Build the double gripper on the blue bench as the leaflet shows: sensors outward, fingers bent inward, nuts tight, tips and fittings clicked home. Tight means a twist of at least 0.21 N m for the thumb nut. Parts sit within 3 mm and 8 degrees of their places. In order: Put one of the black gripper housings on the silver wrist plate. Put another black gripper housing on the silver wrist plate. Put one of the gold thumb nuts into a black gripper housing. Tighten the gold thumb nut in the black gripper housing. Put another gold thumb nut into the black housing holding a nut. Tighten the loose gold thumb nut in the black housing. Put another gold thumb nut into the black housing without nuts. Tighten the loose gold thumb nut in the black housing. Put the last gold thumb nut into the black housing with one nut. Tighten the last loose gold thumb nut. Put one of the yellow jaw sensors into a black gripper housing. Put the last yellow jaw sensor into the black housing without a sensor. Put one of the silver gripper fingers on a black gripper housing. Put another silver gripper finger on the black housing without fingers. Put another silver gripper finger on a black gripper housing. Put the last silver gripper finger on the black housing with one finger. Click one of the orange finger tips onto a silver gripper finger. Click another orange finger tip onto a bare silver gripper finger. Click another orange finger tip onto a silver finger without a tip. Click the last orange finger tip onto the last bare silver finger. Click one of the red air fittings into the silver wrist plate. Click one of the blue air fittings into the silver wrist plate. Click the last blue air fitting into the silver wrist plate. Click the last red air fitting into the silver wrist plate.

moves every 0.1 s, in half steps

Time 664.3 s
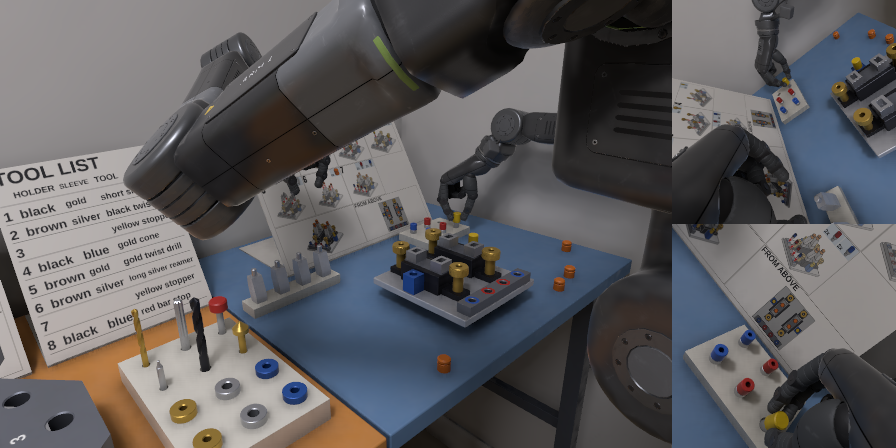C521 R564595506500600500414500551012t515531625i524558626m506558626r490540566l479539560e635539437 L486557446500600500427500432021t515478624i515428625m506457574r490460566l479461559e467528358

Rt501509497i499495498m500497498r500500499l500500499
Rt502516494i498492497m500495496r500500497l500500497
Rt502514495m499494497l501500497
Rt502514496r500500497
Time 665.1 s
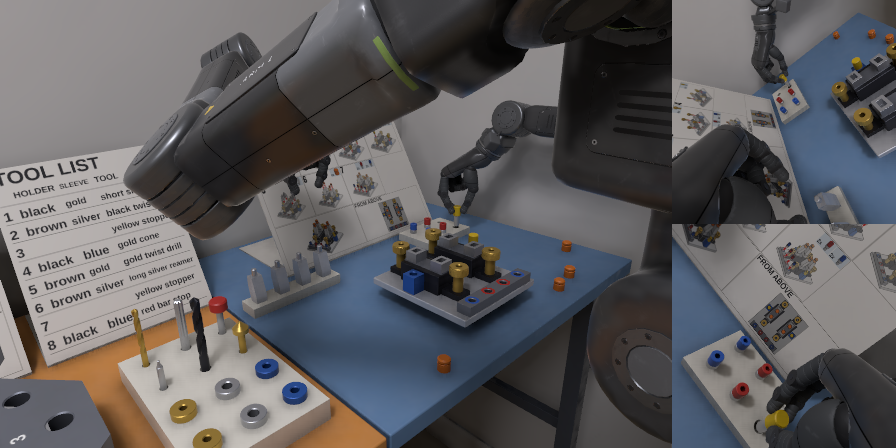C521 R564590506500600500414500551008t515534624i525557626m506557625r490540560l479539554e636538437 L486557446500600500427500432021t515478624i515428625m506457574r490460566l479461559e467528358

R482438460l500500498
R471440431t501512496m500495498r500501497l500501498e527498495
R460440408t502514496i497491497m500494498
R455444392t502516495i497490497m500493497l500501499
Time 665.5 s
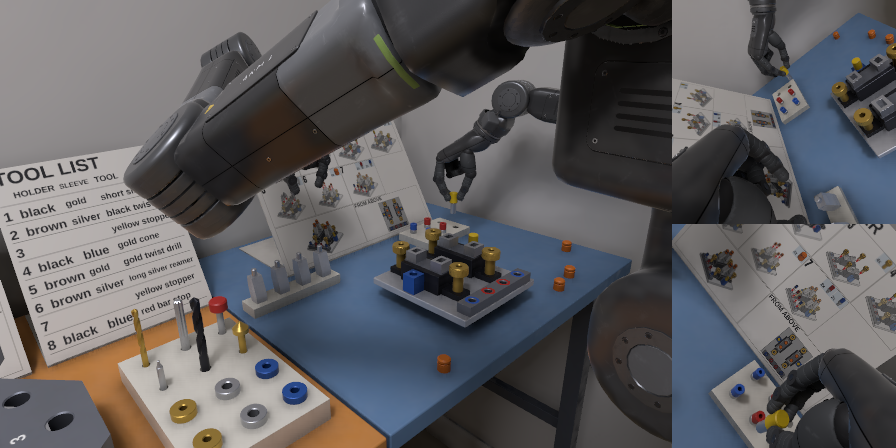C521 R557578492500600500414500551008t514534624i524557626m506558625r490541557l479540552e641538436 L486557446500600500427500432021t515478624i515428625m506457574r490460566l479461559e467527358

R449448386t503518494i497490496m499492496r500501499l500501499
R450452383
R448456384r500502499
R448462382i498489496
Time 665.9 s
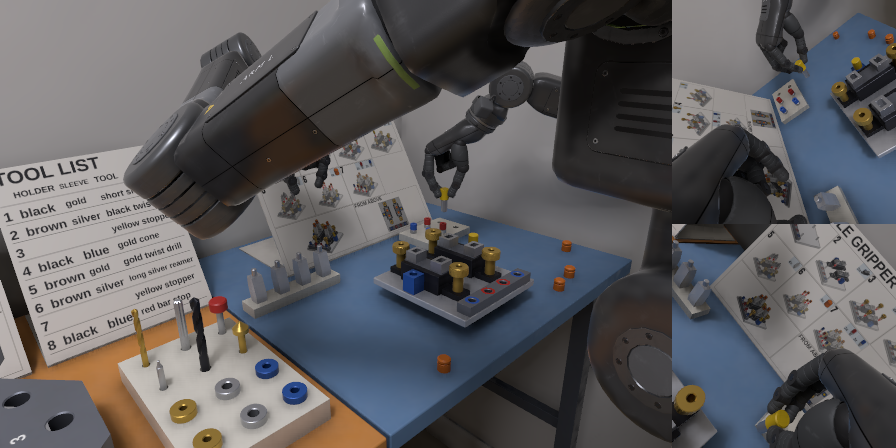C521 R549570473500600500414500551008t514534624i524557626m505557625r490542556l478541551e641541434 L486557446500600500427500432021t515478624i515428625m506457574r490460566l479461559e468527358

R448466382
R448470382
R447476377
R449486379
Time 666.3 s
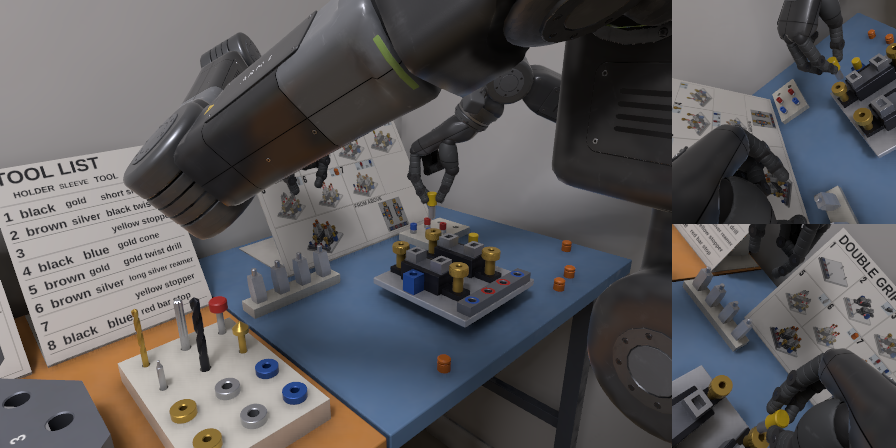C521 R537564446500600500414500551007t514534624i525556626m505557625r490543556l478541551e633545431 L486557446500600500427500432021t515478624i515428625m506457574r490460566l479461559e468527358

R449498379
R453518391
R459536404
R473548434
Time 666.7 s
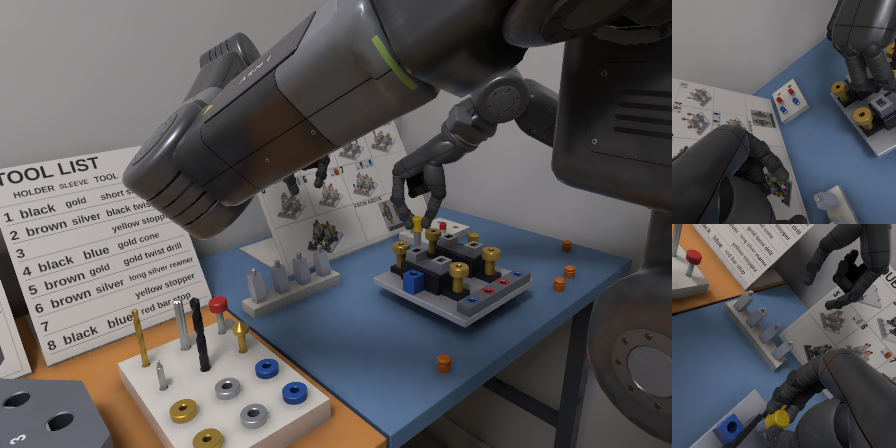C521 R528569426500600500414500551007t514534624i525556626m505557625r490543556l478541551e622551424 L485557446500600500427500432021t515478624i515428625m506457574r490460566l479461559e468527358

R488550463
R500542487
R502530496
R503516500
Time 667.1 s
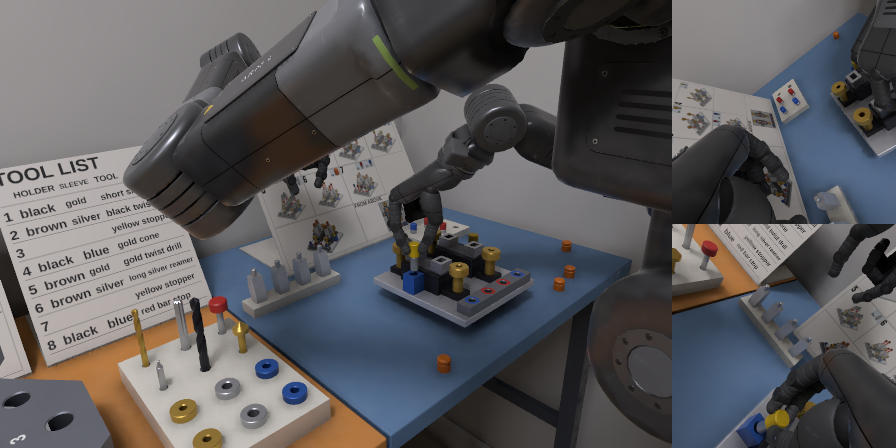C521 R527576423501600500414501551007t514534624i525556626m505557625r490543556l478541551e622555420 L485557446500600500427500432021t515478624i515428625m506457574r490460566l479461559e468527358

hold
hold
hold
Rt504518494i497488495m501493497
hold
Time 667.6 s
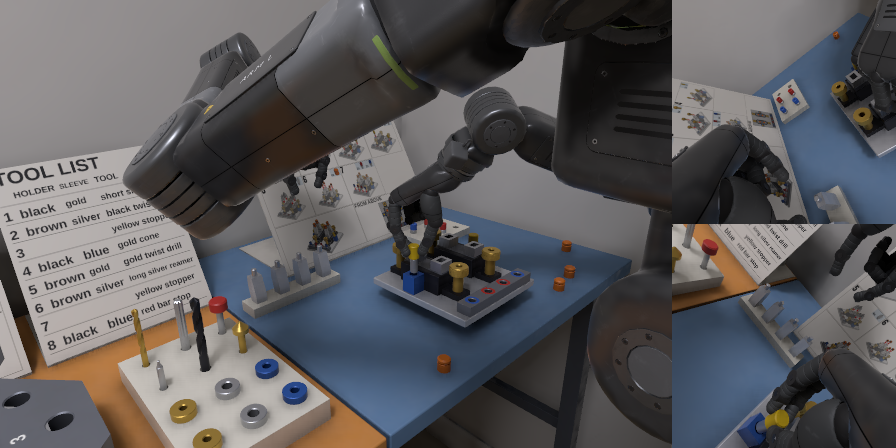C521 R527577423500600500414500551008t515534624i525556626m506557625r490543556l478541551e622555419 L485557446500600500427500432021t515478624i515428625m506457574r490460566l479461559e468527358

R503496500
Rt503512496i497491497m499496498
hold
hold
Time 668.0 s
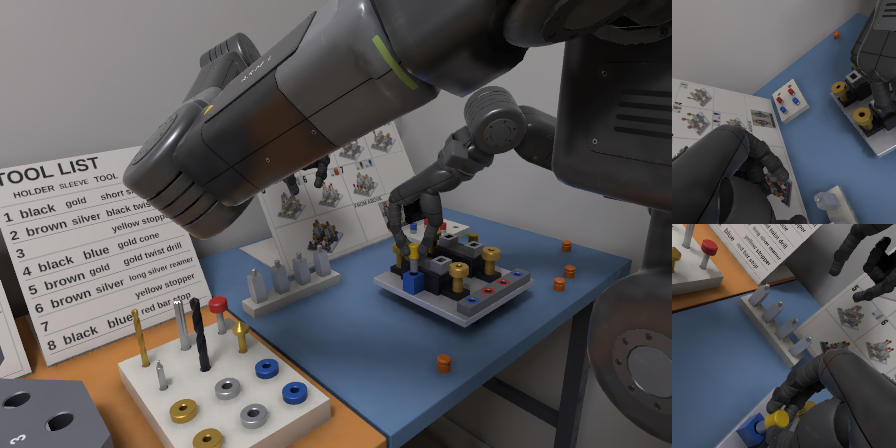C521 R527577423500600500414500551008t515534624i525557626m506557625r490543556l478541551e622555419 L485557446500600500427500432021t515478624i515428625m506457574r490460566l479461559e468527358

R503500500503500500500
R503502500504500502500
R503504500504500502500
R503506500t503514496i497490496m500495498
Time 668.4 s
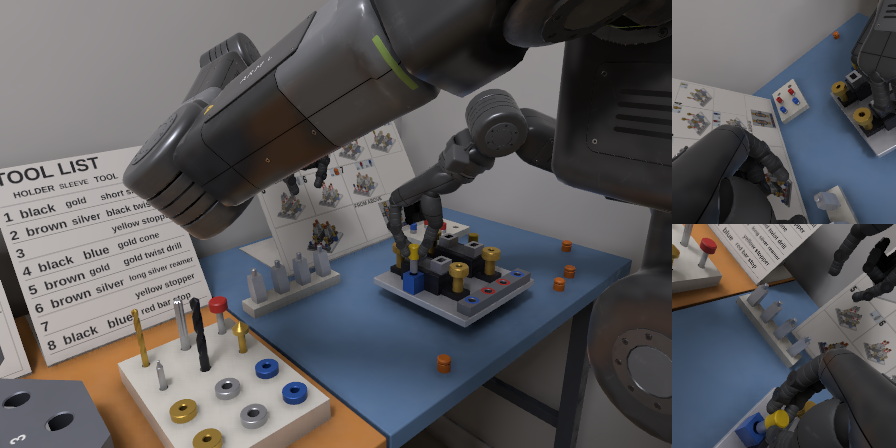C521 R527578424500600502414499551008t515534624i525557626m506557625r490543556l478541551e623555419 L485557446500600500427500432021t515478624i515428625m506457574r490460566l479461559e468527358

R503510500
R503512500
R503512497t503515495
R502510499i497489496
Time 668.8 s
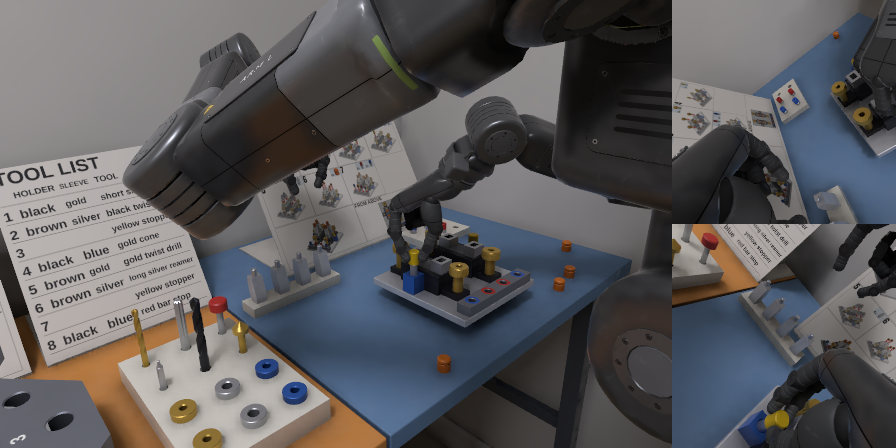C521 R527580424500600502414499551008t515534624i524557626m506557625r490543556l478541551e624556419 L485557446500600500427500432021t515478624i515428625m506457574r490460566l479461559e468527358

R503510500t503516495
R503510500
R504510499m500494497
R502510499i498488495
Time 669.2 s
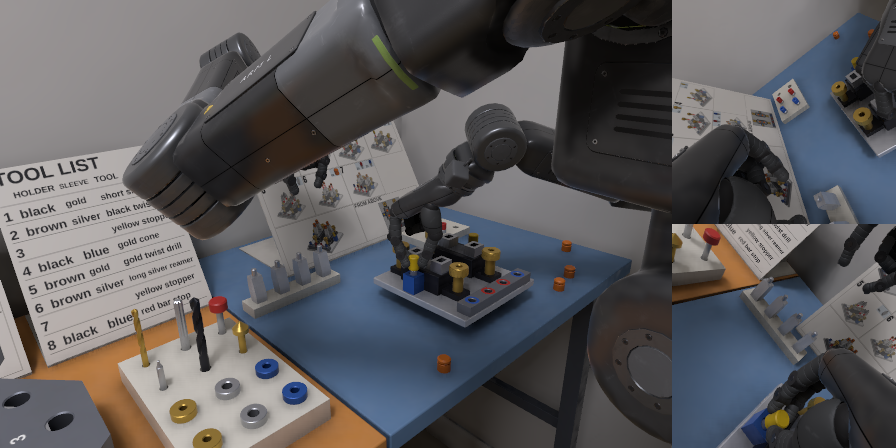C521 R527583424500600502414499551008t515534624i524557626m506557625r490543556l478541551e624556418 L485557446500600500427500432021t515478624i515428625m506457574r490460566l479461559e468527358

R503510500t503517494
R503510500
R504506499i497488495
hold
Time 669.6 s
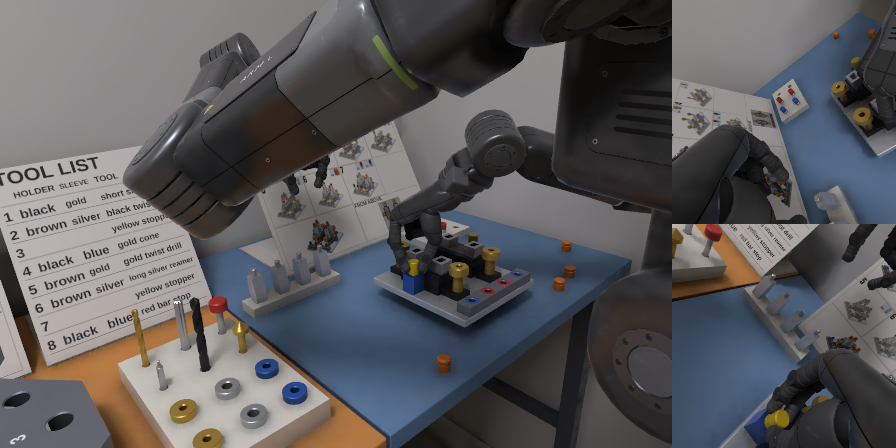C521 R527584424500600502414499551008t515534624i525556626m506557625r490543556l478541551e625556417 L485557446500600500427500432021t515478624i515428625m506457574r490460566l479461559e468527358

Rt504518493
R503500500
hold
Rt503513496i497490496m500495498
Rt501504499i499497499m500498499
Rt500499500i500501500m500501500
Rt500499500i500501500m500501500
Rt500499500i500502500m500502500
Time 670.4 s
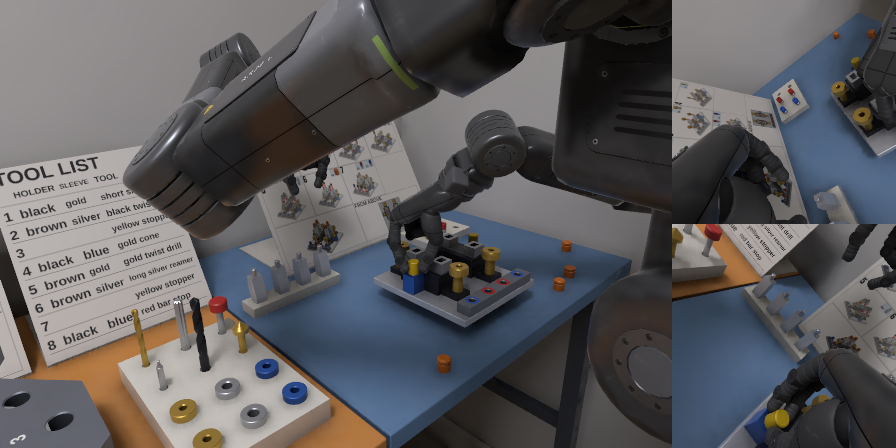C521 R527584424500600502414499551011t515533624i525559626m506559625r490543556l478541551e625556417 L485557446500600500427500432021t515478624i515428625m506457574r490460566l479461559e468527358

R502500499t500498500i500502500m500503500
Rt500496500i500504500m500505500
Rt500496500
Rt500495500m500502500
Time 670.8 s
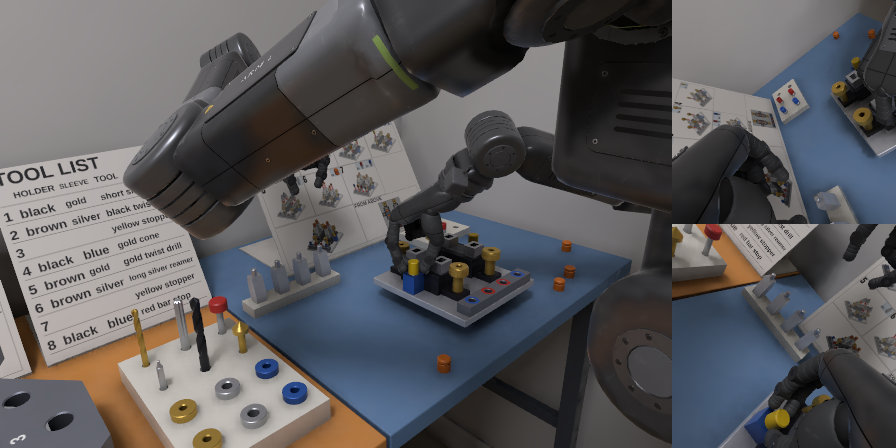C521 R527585424500600502414499551018t515530624i525563626m506564625r490543556l478541551e625556417 L485557446500600500427500432021t515478624i515428625m506457574r490460566l479461559e468527358

hold
hold
Ri500499500
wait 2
R502480499
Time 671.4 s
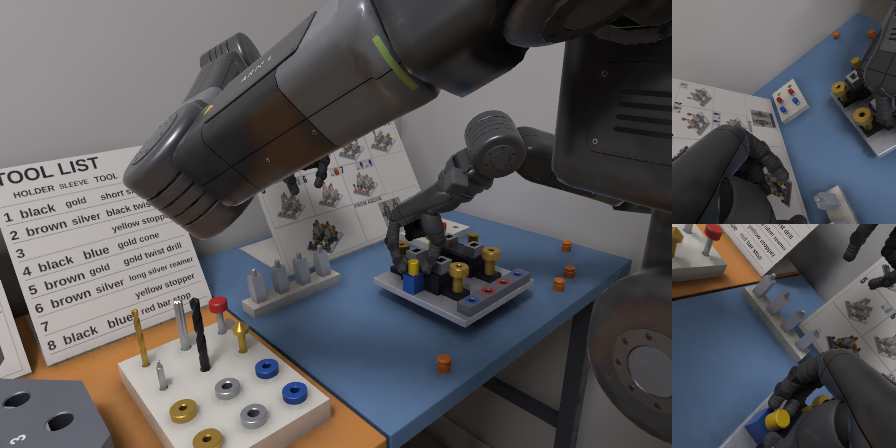C521 R527585424500600502414499551020t515528624i525562626m506564625r490543556l478541551e625556417 L485557446500600500427500432021t515478624i515428625m506457574r490460566l479461559e468527358

R503458500e491488518
R501434507t500501501i500503500r500499502l500499501
R498422520t500502500i499503499r500499504l500499503
R487412544500502500500t500502500r500497505l501497504
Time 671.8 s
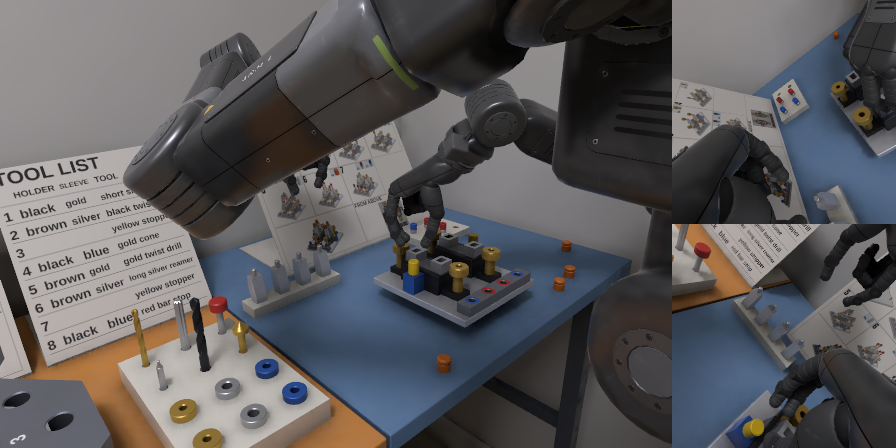C521 R527574425500600502414499551021t515528624i525564626m506564625r490542558l478541552e622554421 L485557446500600500427500432021t515478624i515428625m506457574r490460566l479461559e468527358

R481408571500504500500i499500500m500501500r500499506l501499505
R475418591500506500500
R472426604r500501503l500500503
R469440609500506500500r500500502
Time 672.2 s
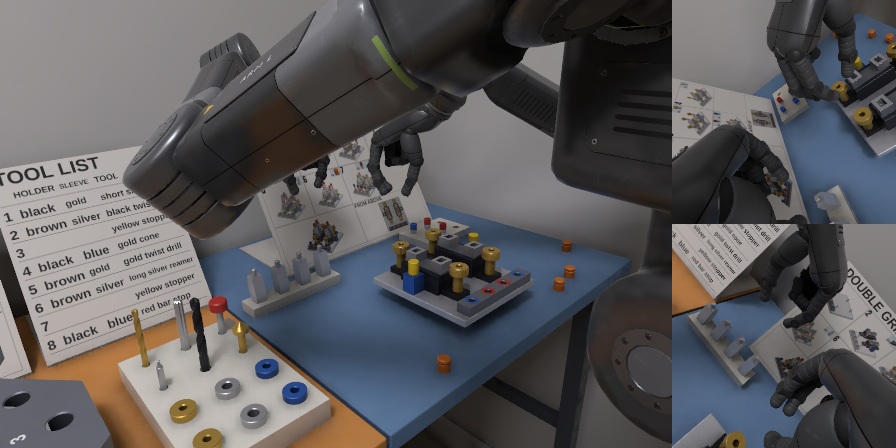C521 R521557444500600502415499553021t515529624i524564626m506565625r490541564l479539558e614545430 L485557446500600500427500432021t515478624i515428625m506457574r490460566l479461559e468527358

R467448613498506501500l500500502
R467454616498506501500r500499501
R468458621500506500500r500500501
R468464621500506500500
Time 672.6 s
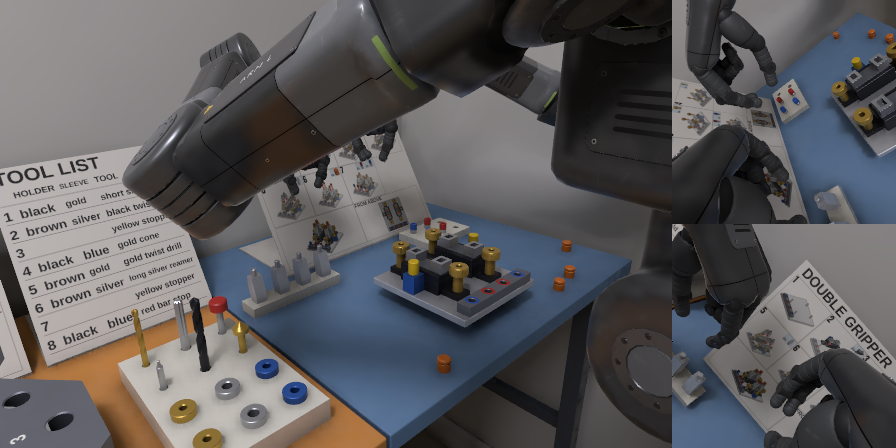C521 R514548468501600501418500557021t515529624i524564626m506565625r490540566l479539559e605533437 L485557446500600500427500432021t515478624i515428625m506457574r490460566l479461559e467527358

R468470618501506502500
R472476607501506502500
R476482590501506502500
R484488562
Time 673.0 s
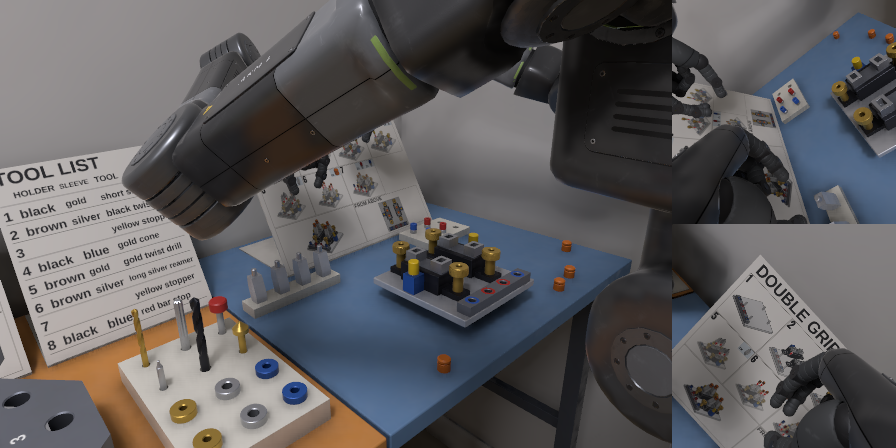C521 R508544487500600500420501560021t515529624i524564626m506565625r490541566l479539559e596521440 L485557446500600500427500432021t515478624i515428625m506457574r490460566l479461559e467527358

R492490540
R498496517
R502498506
hold
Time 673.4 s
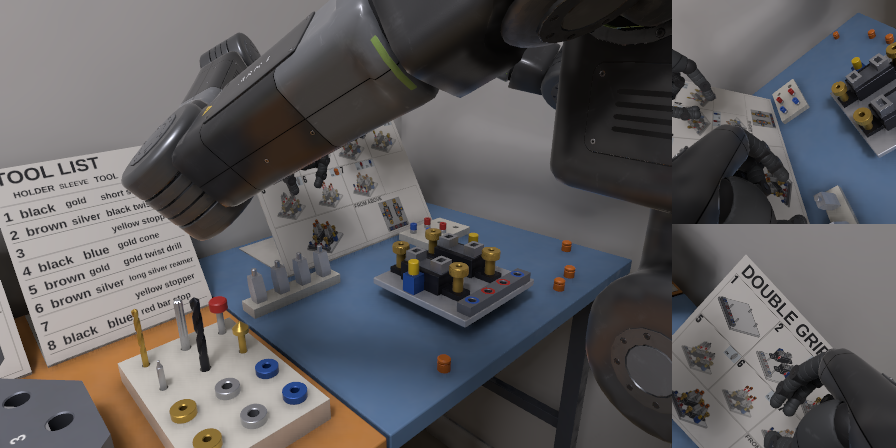C521 R507544491500600500420500560021t515529624i524564626m506565625r490541566l479539559e593517441 L485557446500600500427500432021t515478624i515428625m506457574r490460566l479461559e467527358

hold
hold
B499496500
B496485500
B493470500
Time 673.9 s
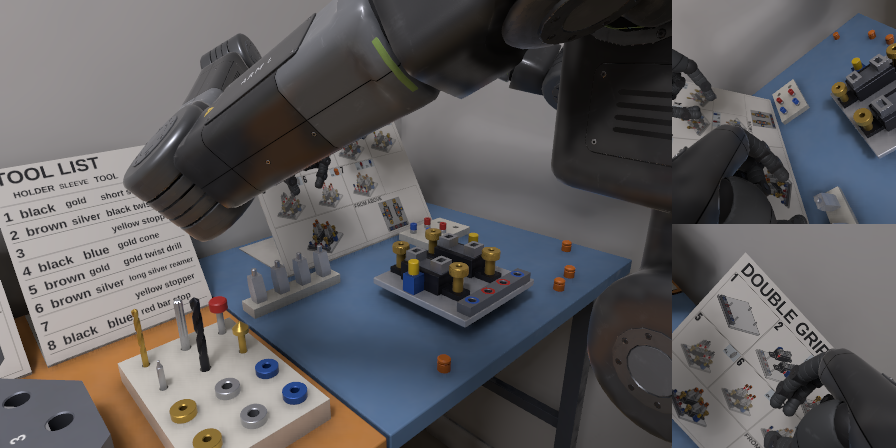C521 R508544491500600501420500560021t515529624i524564626m506565625r490541566l479539559e596517441 L486557446501600500427501432021t515478624i515428625m506457574r490460566l479461559e470527358

B490456500
B487447500
B487446500
B488451499
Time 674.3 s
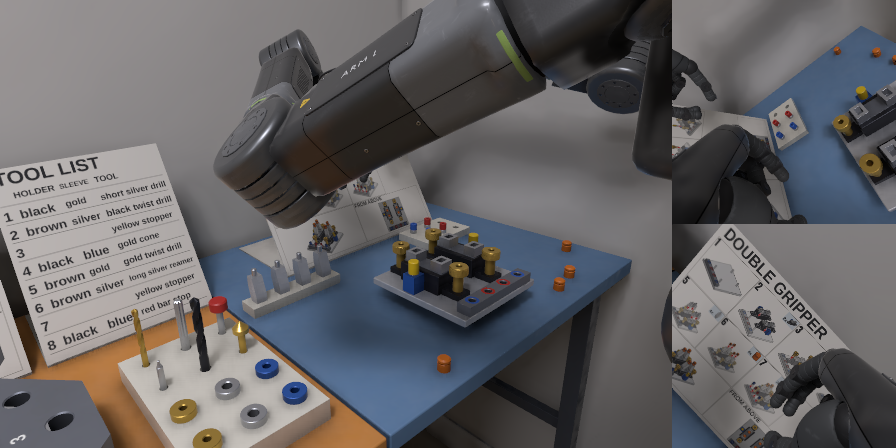C521 R531544497500600500420499560021t515529624i524564626m506565625r490541566l479539559e616518447 L509556452500600500427500432021t515478624i515428625m506457574r490460566l479461559e489527363

B491463499
B495479500
hold
hold
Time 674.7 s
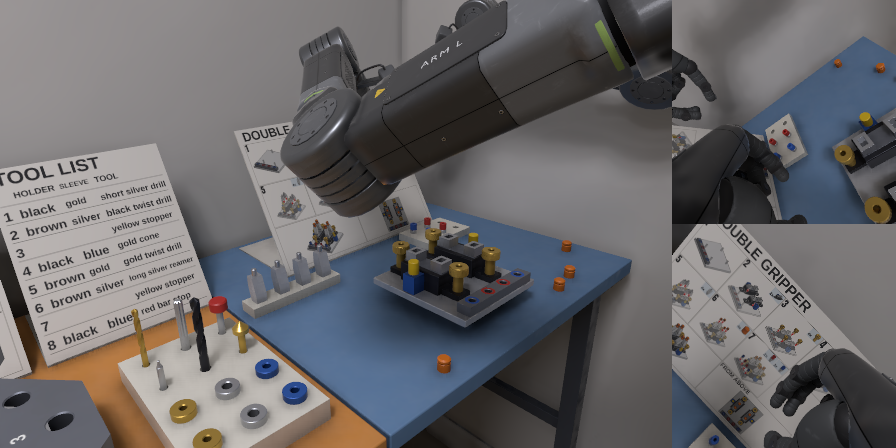C521 R540544500499600500420499560021t515529624i524564626m506565625r490541566l479539559e625517449 L519556455500600500427500432021t515478624i515428625m506457574r490460566l479461559e500527366

hold
hold
hold
hold
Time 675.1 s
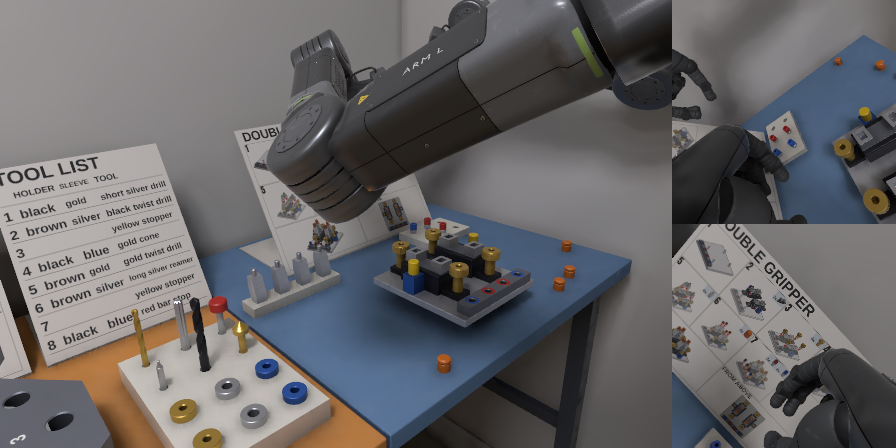C521 R539544499500600501420500560021t515529624i524564626m506565625r490541566l479539559e625517449 L517557454500600500427500432021t515478624i515428625m506457574r490460566l479461559e499527366

hold
hold
hold
hold
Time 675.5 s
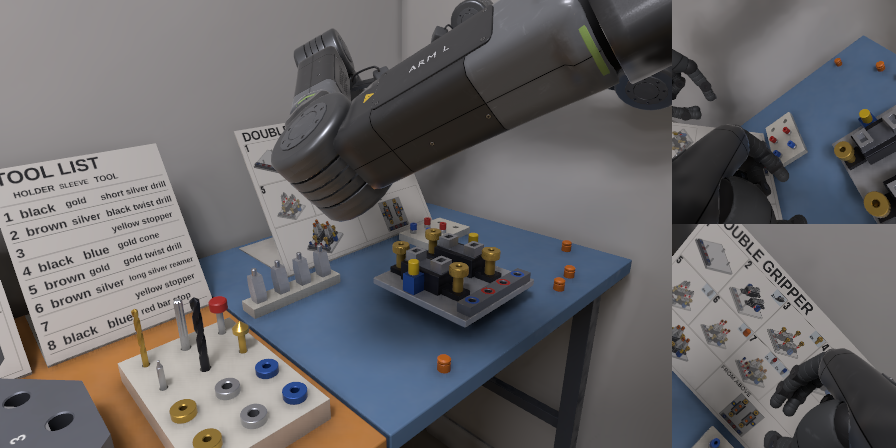C521 R539544499500600501420500560021t515529624i524564626m506565625r490541566l479539559e625517449 L517557454500600500427500432021t515478624i515428625m506457574r490460566l479461559e499527366

hold
L500498497500492500500t500499500i500501500
L493502495500482500500t501490498i501510498m500500499r500500499l500500499
L481506490499466498500t500498500i500502500m500499500l501500500
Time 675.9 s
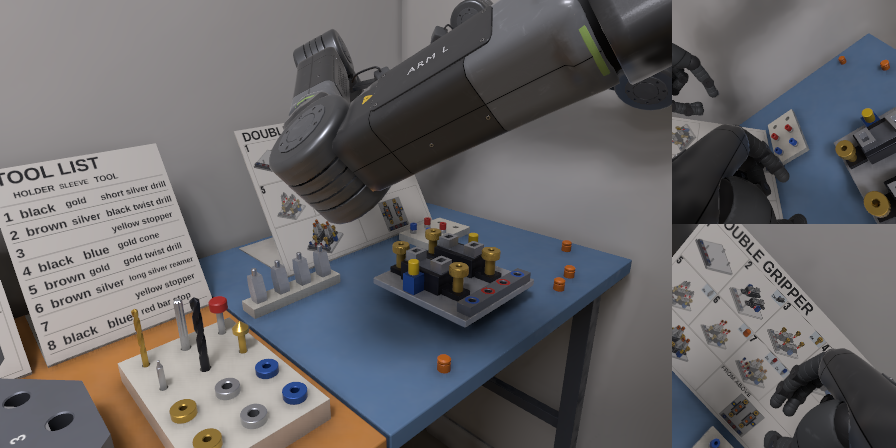C521 R539544499500600501420500560021t515529624i524564626m506565625r490541566l479539559e625517449 L517557454501600500430500428017t515476624i515431625m506457574r490460566l479461559e499528364

L470510486499450498500t500494499i500506499
L462512482497436497500t501484496i502515496m500500497r500500497l500500498
L456514479499428496500t500499500i500502500m500500501r499500500l500500501
L454514479499422496500t500506502i499493502m500500501r500500501l500500501
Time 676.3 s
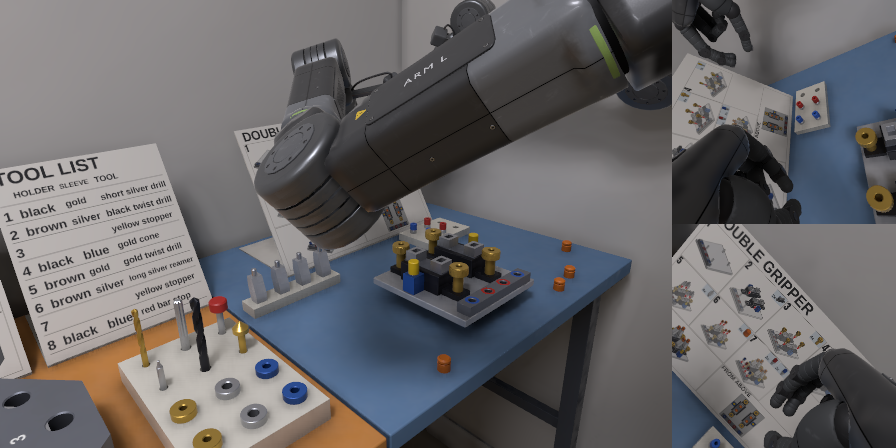C521 R539544499500600501420500560021t515529624i524564626m506565625r490541566l479539559e625517449 L509560451503600499464500407000t516464622i517442623m506457572r490460564l479461558e496531355

L454516479499420496500r500500502
L455516480500420497500
L452518480500420497500i500499500
L454516479502420496500
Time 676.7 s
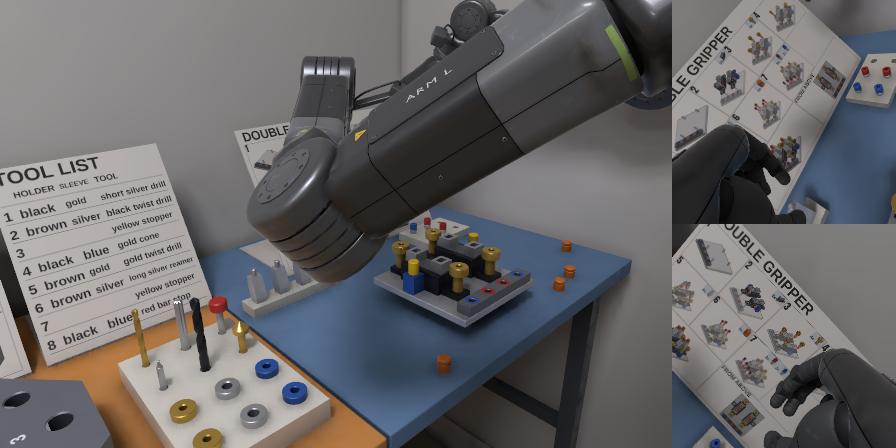C521 R539544499500600501420500560021t515529624i524564626m506565625r490541566l479539559e625517449 L500563447506600501517501401015t515474625i515432626m506456574r490460566l479461560e496535347

L452518477502418496500
L454516479502420496500
L455518480500420497500
L455518480503420497500
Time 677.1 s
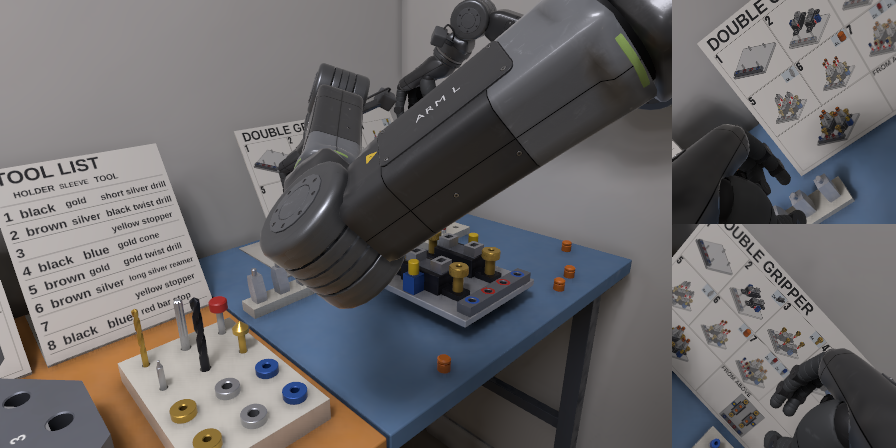C521 R539544499500600501420500560021t515529624i524564626m506565625r490541566l479539559e625517449 L490567443507600506566500425015t515474625i515432625m506456574r490460566l479461560e499540345

L456520479503420497500
L455518477503420497500
L455520477502420499500
L456520479502420499500
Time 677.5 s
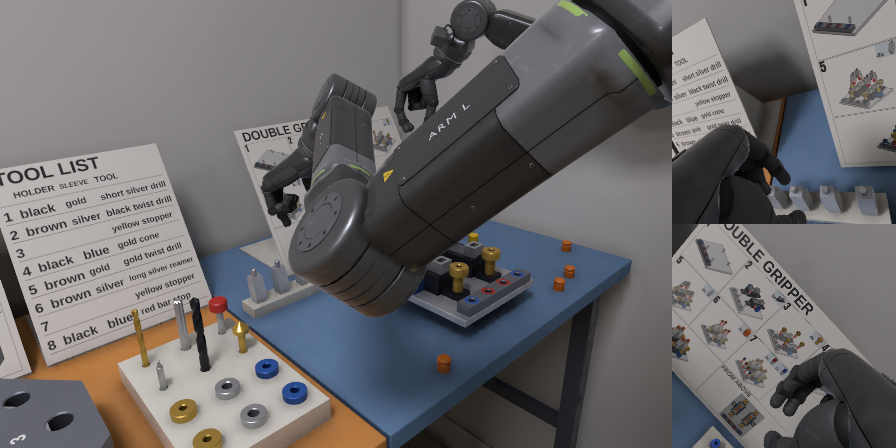C521 R539544499500600501420500560021t515529624i524564626m506565625r490541566l479539559e625517449 L480571439504599512595500469015t515474625i515432625m506456574r490460566l479461560e505544349

L456520479503418500500e526506544
L456520479503418500500e524502548
L456522479503420500500e522496552
L458524480503424500500
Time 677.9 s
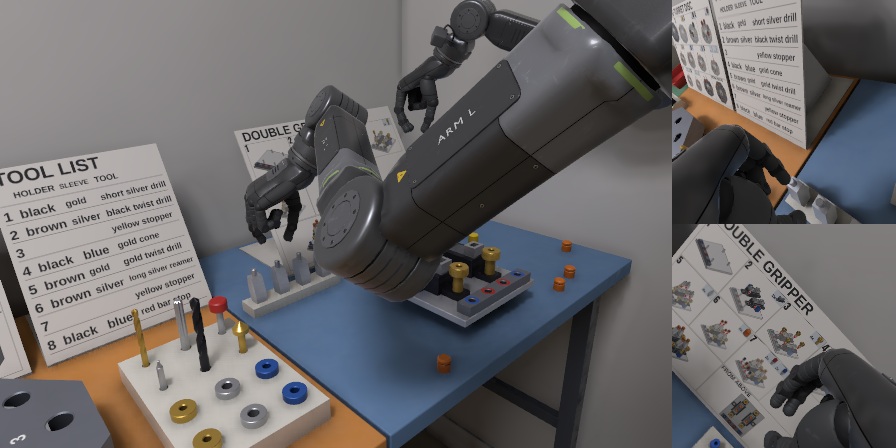C521 R539544499500600501420500560021t515529624i524564626m506565625r490541566l479539559e625517449 L471576435497599515597500523015t515474625i515432625m506456574r490460566l479461560e509545357

L462524482503428503500
L469524484503440503500
L480522488501456502500
L489520493501476502500
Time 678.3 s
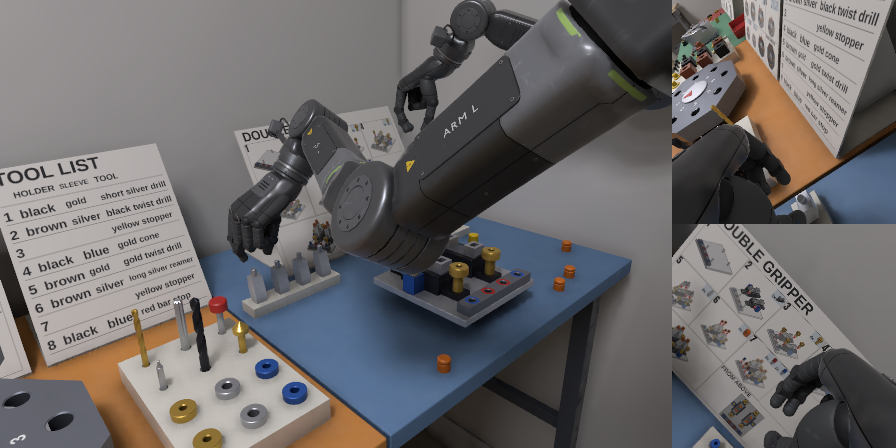C521 R539544499500600501420500560021t515529624i524564626m506565625r490541566l479539559e625517449 L463581432490599514580500560015t515474625i515432625m506456574r490460566l479461560e513543366

L497518497
hold
L503504497
L503498500500500500500
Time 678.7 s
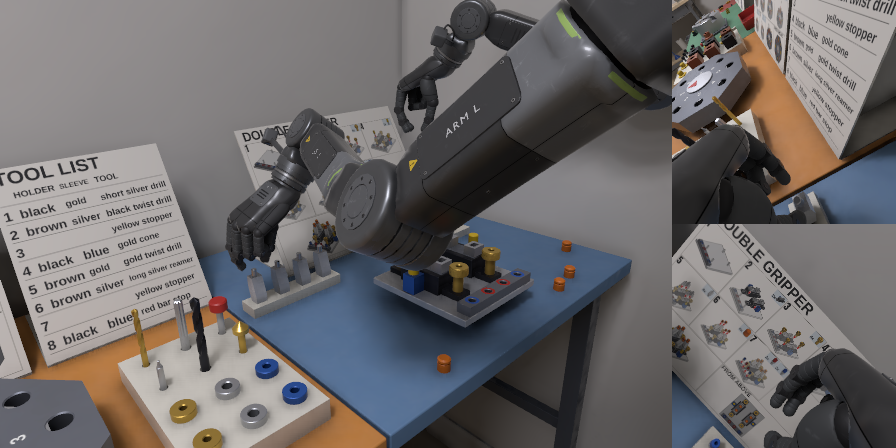C521 R539544499500600501420500560021t515529624i524564626m506565625r490541566l479539559e625517449 L463584432489598514577500564015t515474625i515432625m506456574r490460566l479461560e514543367

hold
hold
L502508499
L502518499
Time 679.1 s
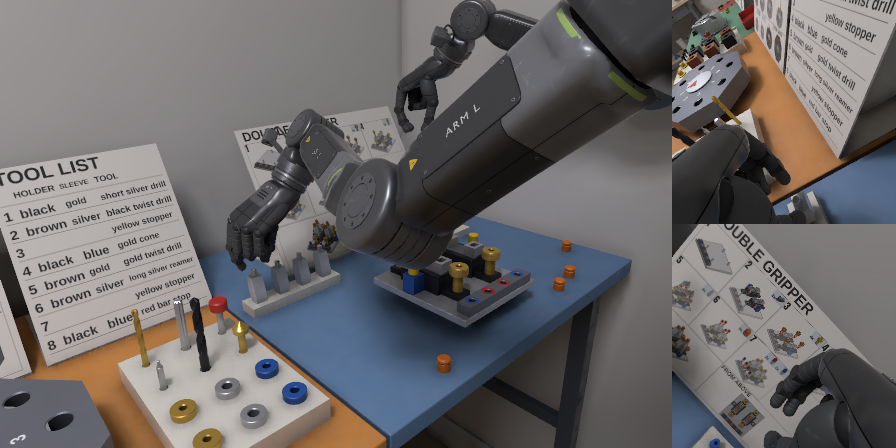C521 R539544499500600501420500560021t515529624i524564626m506565625r490541566l479539559e625517449 L463584432489598514577500564015t515474625i515432625m506456574r490460566l479461560e514543367

L502528499
L503530500
L503526500
L503518500
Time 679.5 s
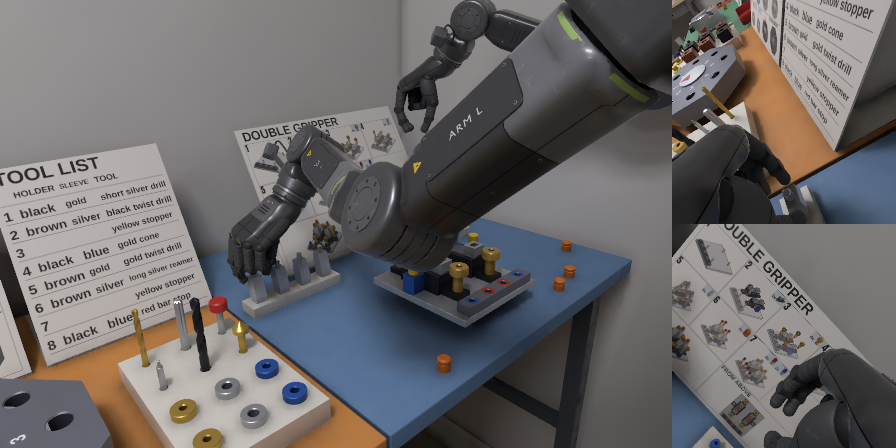C521 R539544499500600501420500560021t515529624i524564626m506565625r490541566l479539559e625517449 L463590432489598513577500564015t515474625i515432625m506456574r490460566l479461560e515544367

L502506499500498500500
hold
hold
Lt500495500i500503500
